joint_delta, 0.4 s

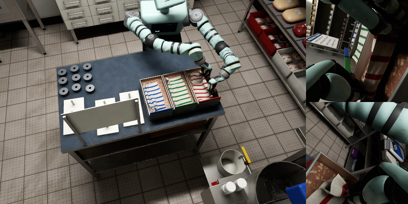R joints 123 7 -59 41 108 -81 3, 621 203 946, 21 -10 -97, 24 97 -5, 0, tips 11 33 106, 19 42 106, 3 42 105. L joints 86 47 -14 62 112 -94 -39, 744 221 944, 47 -11 -88, -16 96 -21, 0, tips 11 -36 105, 20 -42 106, 4 -42 106. Torso joints 94. Base. Camera 1436 -189 2075, -50 4 -87, 8 100 0

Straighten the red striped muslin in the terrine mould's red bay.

R500498498500497504502500t504525490i497485493m501492496 L498501502498502500497500t504477490i496513494m500508496 B500500500
